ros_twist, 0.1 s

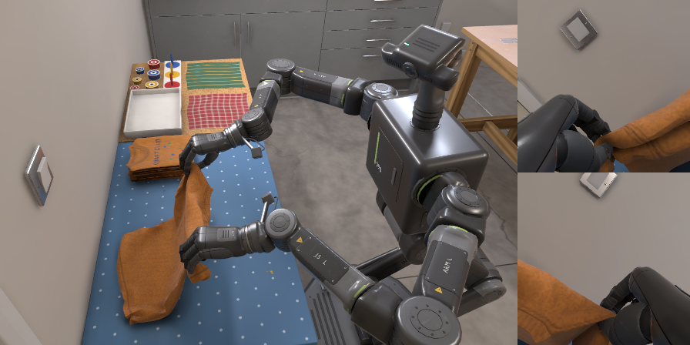R 607 -112 991, 53 7 -85, 84 12 53, 0, tips 11 47 122, 17 55 125, 3 57 126, -12 49 122, -27 51 110. L 607 179 990, 52 -7 -85, -84 11 -53, 0, tips 15 -45 122, 21 -59 126, 4 -58 124, -12 -52 122, -28 -55 109. Base. Camera 565 726 1714, -13 -74 -66, -99 16 2

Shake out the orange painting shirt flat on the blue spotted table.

right_twist: {linear: {x: -0.132, y: -0.002, z: -0.091}, angular: {x: -0.03, y: 0.27, z: 0.03}}
right_gripper: {position: 0.000}
right_thumb: {thumb_x: 0.000, thumb_y: 0.000, thumb_z: 0.000}
right_index: {index_x: 0.000, index_y: 0.000, index_z: 0.000}
right_middle: {middle_x: 0.000, middle_y: 0.000, middle_z: 0.000}
right_ring: {ring_x: 0.000, ring_y: 0.000, ring_z: 0.000}
right_little: {little_x: 0.000, little_y: 0.000, little_z: 0.000}
left_twist: {linear: {x: -0.131, y: -0.001, z: -0.088}, angular: {x: 0.03, y: 0.28, z: -0.08}}
left_gripper: {position: 0.000}
left_thumb: {thumb_x: 0.000, thumb_y: 0.000, thumb_z: 0.000}
left_index: {index_x: 0.000, index_y: 0.000, index_z: 0.000}
left_middle: {middle_x: 0.000, middle_y: 0.000, middle_z: 0.000}
left_ring: {ring_x: 0.000, ring_y: 0.000, ring_z: 0.000}
left_little: {little_x: 0.000, little_y: 0.000, little_z: 0.000}
cmd_vel: {linear: {x: 0.000, y: 0.000}, angular: {z: 0.00}}
